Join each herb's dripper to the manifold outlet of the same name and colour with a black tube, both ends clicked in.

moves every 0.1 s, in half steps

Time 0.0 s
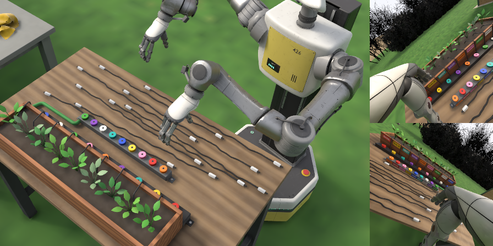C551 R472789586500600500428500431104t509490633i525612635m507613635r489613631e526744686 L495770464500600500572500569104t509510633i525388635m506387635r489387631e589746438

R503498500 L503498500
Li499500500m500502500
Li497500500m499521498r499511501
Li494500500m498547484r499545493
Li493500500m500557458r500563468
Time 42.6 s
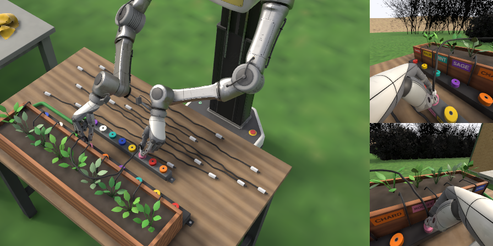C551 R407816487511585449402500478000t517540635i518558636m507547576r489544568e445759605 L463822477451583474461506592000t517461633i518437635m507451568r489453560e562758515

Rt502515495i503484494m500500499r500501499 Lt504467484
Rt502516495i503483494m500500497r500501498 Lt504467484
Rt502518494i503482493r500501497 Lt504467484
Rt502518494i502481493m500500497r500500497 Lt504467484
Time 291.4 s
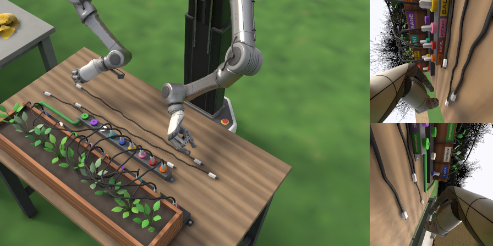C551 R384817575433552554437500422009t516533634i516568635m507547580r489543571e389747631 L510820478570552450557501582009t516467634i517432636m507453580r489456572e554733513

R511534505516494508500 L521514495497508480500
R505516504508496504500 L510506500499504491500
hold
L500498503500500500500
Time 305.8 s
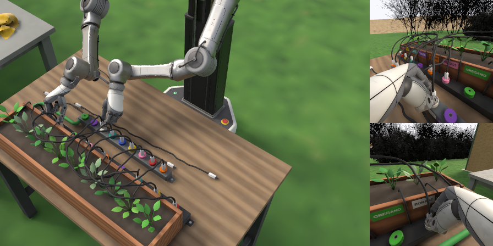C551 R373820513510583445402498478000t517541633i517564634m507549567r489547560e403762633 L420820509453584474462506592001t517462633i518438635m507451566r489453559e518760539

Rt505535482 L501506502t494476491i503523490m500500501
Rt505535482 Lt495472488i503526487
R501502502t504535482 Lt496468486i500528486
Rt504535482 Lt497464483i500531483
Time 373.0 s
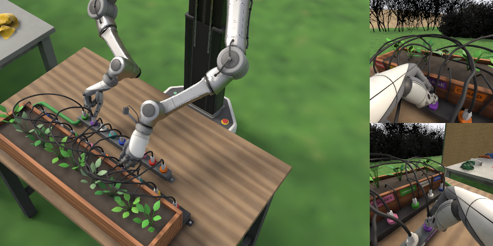C551 R409816518493584447401500513000t517540635i518558636m507547576r489544568e412763625 L444816459446584497496501600000t517459635i517440637m507453577r489456568e546744519

R498520501t501510497 L507524500t501489497
R497526500t501510497 L506528501t501489497
R497532500t501510497 L505534504t501489497
R497530500t501510497 L505538504t501489497
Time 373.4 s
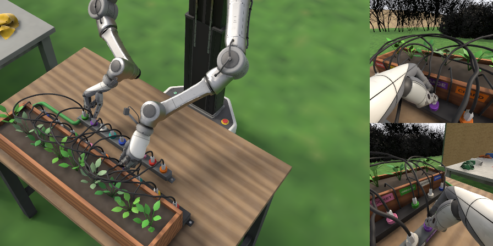C551 R408817518493584446401499513000t517540635i518558636m507547576r489544568e412763624 L444816459446584497496501600000t517459635i517440637m507453577r489456568e546745519

R500532503t501510497 L505540504t501489497
Rt501510497 L504542502t501489497
R500534503t501510497 L504540502t501489497
L506536501t501489497
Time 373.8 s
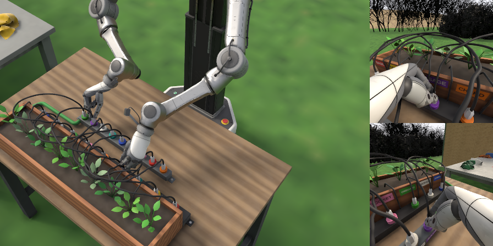C551 R408817519493584446401499513000t517540635i518558636m507547576r489544568e412763624 L445817459446584497496501600000t517459635i517440637m507453577r489456568e545746520

R500530503 L504532499t501489497
R500524500 L503526500t501489497
L502524499
R500524500
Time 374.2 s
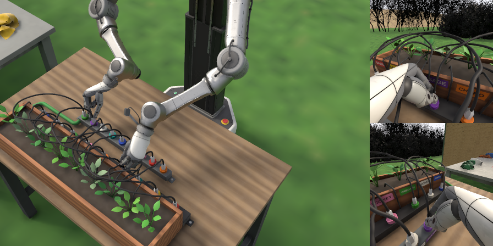C551 R408817518493584446401499513000t517540635i518558636m507547576r489544568e412764625 L445817459446584497496501600000t517459635i517440637m507453577r489456568e546746520

L503524500
Lt501489497
Lt501489497
R498514501 L501514502t501489497
R498502501e496496498 L500500503t501489497e501490494
R498496501t501510497e493494498 L500494503t501489497
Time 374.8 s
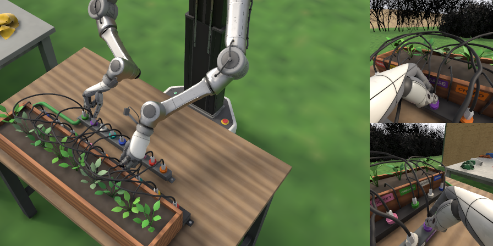C551 R408817518493585447401500513000t517540635i518558636m507547576r489544568e412763625 L444816459446584497496500600000t517458635i517440637m507453577r489456568e546744519

R500494503t501510497 L501492504t501489497i502511497
R501494504t501510497 L501492504t501488496i502512496
Rt501511497 L501494504t502486495i503514495m500500499
Rt502512497i502487496 Lt502484495i503515495r500500499
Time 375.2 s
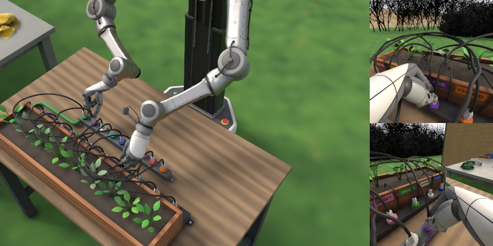C551 R408816518493585448401500513000t517540635i518558636m507547576r489544568e411763625 L444816459447585498496500600000t517458635i518440637m507453576r489456568e547743518

R498496504t501513496i502486495m500500499r500500499 Lt502484495i503517494m500500498r500500498
Rt501514496i502484495m500500497r500501498 Lt502483494i503518493m500500498
Rt501515495i502483494r500501497 Lt502482494i503519493
Rt502517494i503482493m500500497 Lt502481493i503521492m500500499
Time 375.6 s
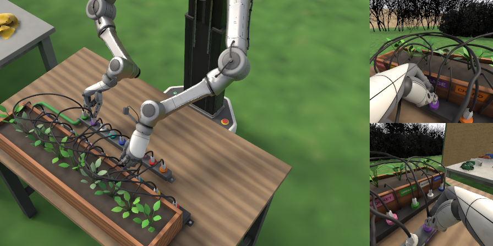C551 R408816518493585448401500513000t517540635i518557636m507547574r489545565e411763625 L444816459447585498496500600000t517458635i518439637m507453574r489456566e547743518

R501496504t502518494i503482493r500500498 Lt502480493i503522492
Rt502519493i503480492m500501498r500501498 Lt503478492i504523491r500499499
Rt502520493i503479491m500501498r500501498 Lt503477491i505524490
Rt503521492i504478491m500501498r500501498 Lt503476491i505525490
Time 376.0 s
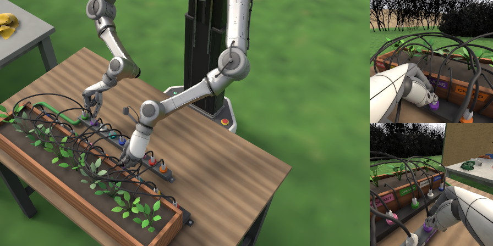C551 R408816518493585448401500513000t517541635i519558636m507548571r489546563e411763625 L444816459447585498496500600000t517458635i517440637m507453574r489455565e547743518

Rt503522492i503476490m500500498 Lt503474490i505526489m500500499
Rt502522491 Lt503473489
Rt503523491i504476489m500500498r500500499 Lt503472489i505528488r500500499
Rt503524491 Lt503471488i505529487
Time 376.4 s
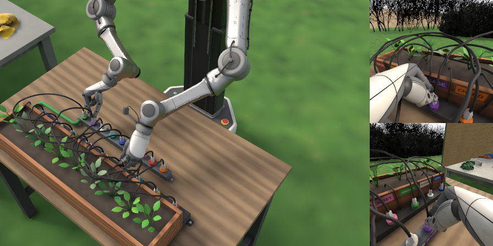C551 R408816518493585448401500513000t517541635i518557636m507548569r489546561e411763625 L444816459447585498496500600000t517458635i518440637m507453573r489455565e547743518

Rt503524491 Lt504470487i506530486m500500499
Rt503523491r500501499 Lt504469487i506531486r500500499
Rt503523491i504475489 Lt504468486i506532485
Rt503523491 Lt504467485i506533484m500500499
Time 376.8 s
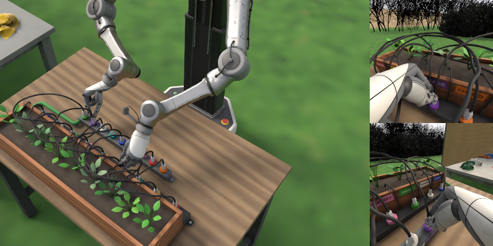C551 R408816518493585448401500513000t517541635i518558636m507548568r489547560e411763625 L444816459447585498496500600000t517458635i517440637m507453572r489455564e547743518

Rt503522492i504476490 Lt504468485
R498498504t501514495i502485494m500500503r500498503 Lt502479491i504522491m500500502r500500502
Rt500500498i500502498m500500506r500499505 L500498503t500498497i501503497m500500506r500501505
Rt498491499i498512499m500497509r500497508 Lt498510499i499491499m500500507r500502507
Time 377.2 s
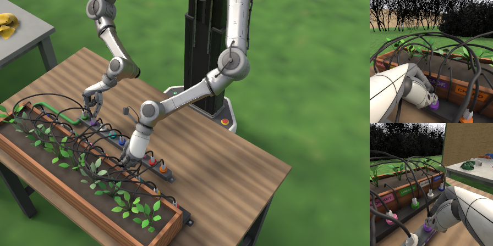C551 R408816518493585448401500513000t517539634i518560636m507548573r489545564e411763625 L444816459447585498496500600000t517459634i517440636m507453576r489456567e547743518

R499496506t498489500i498513499m500499509r500499506 L501494504t498511499i499489498m500500506r500501506
R500490507i498511500r500499505 L505488504t498511500i498488500m500500502
R501484512t499497500i499504500r500500503 L511484505t499504500i499490500m500500501r501500502
R503468520 L521470502i499491500
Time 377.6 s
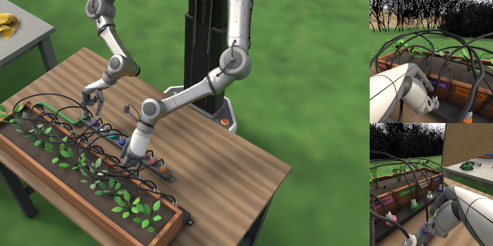C551 R408814520493585448401500513012t515531634i516571635m507547580r489544571e410763626 L446813459447585497496500600013t515470634i516429634m507453580r489456573e549742518

R505452531 L531452502t500499500
R507432544e469492522 L544432505i500497501e552454477
R508418551e463490524 L552418507i500503501r500500499e562442477
R507410557e468490524 L555410507i500505501e564436479
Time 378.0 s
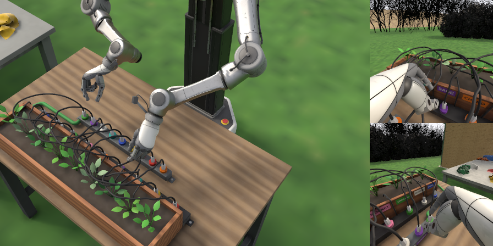C551 R409799529493585447401500513012t515531634i516570635m507547580r489544571e404762631 L455799459447585497495500600014t515469634i516426635m507453580r490457573e560734514

R508414559t499497500i500503500e472492523 L554412510t499505500i500499500r499500499e564438483
R514424564t499493500i500507500e478496524 L559422516t499509500i500493500e567442491
R520438572t498491500i500510500e486502528 L564436530t498511500i500490500r500500499e572450500
R530452582t498490500i500511500e492510533 L570450548t498511500i500489500e576458509
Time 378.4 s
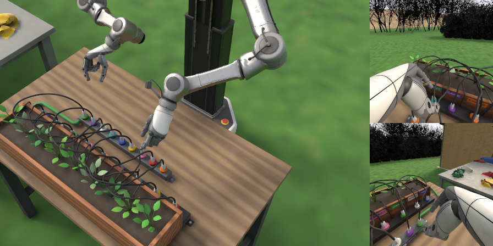C551 R413784542493585447401500513024t514523634i516579635m507547580r489544571e399762638 L468784464447585497495501600027t514479634i516419636m507453580r489457572e575722512

R535462586t498489500i500511500 L572462559t498510500i500491500e575462515
R537472575i500508500e549556544 L564474555
R530478565t499495500e613596554 L553476546
R524484560e635598553 L548480542t500501500
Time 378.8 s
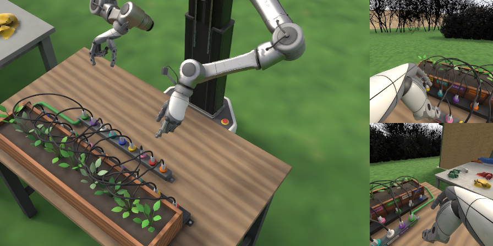C551 R419779557494585448401500512038t513514634i516588635m507547580r489544571e409773648 L481779474447585497495501600039t512487634i516412636m507453580r489457571e590715515

R520484555e613568544 L544480537
R519484550e588544532 L538484535
R512490533e555524517 L522490524
hold
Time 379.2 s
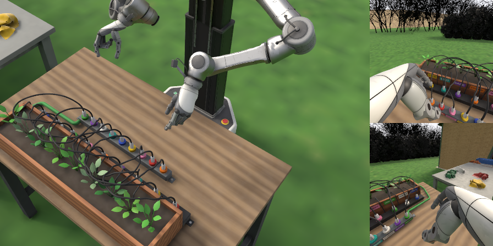C551 R423776565493585448401500512038t512513634i516588635m507547580r489544571e427783655 L488776479447584497495500600039t512487634i516412636m507453580r489457571e597711518

hold
hold
hold
L501496504
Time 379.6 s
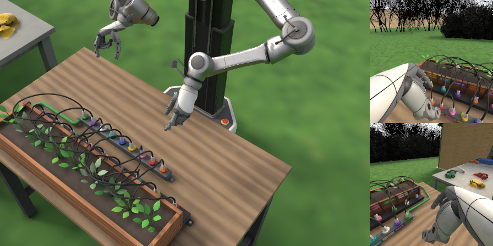C551 R423776565493585448401500513038t512513634i516588635m507547580r489544571e427784655 L487776479447585498496500600039t512487634i516412636m507453580r489457571e597711518

R504498505500500500500 L502494506
hold
hold
R500500503
hold
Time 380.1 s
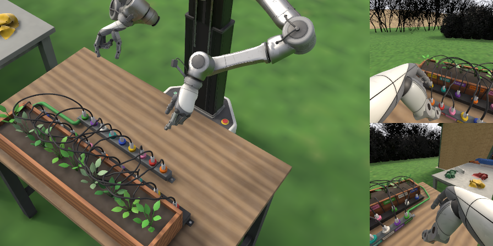C551 R423776565493585448401500513038t512513634i516588635m507547580r489544571e428784655 L487776479447585498495500600039t512487634i516412636m507453580r489457571e598710518

hold
hold
hold
hold
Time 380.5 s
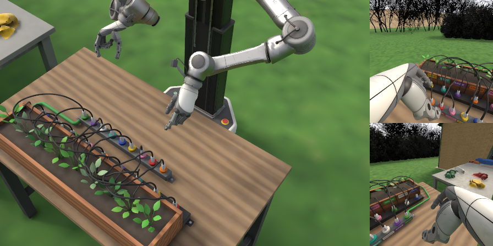C551 R423776565493585448401500513038t512513634i516588635m507547580r489544571e428784655 L487776479447585498496500600039t512487634i516412636m507453580r489457571e598710518

hold
hold
hold
hold
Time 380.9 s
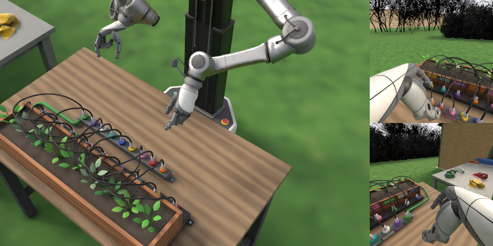C551 R423776565493585448401500513038t512513634i516588635m507547580r489544571e428784655 L487776479447585498496500600039t512487634i516412636m507453580r489457571e598710518

done
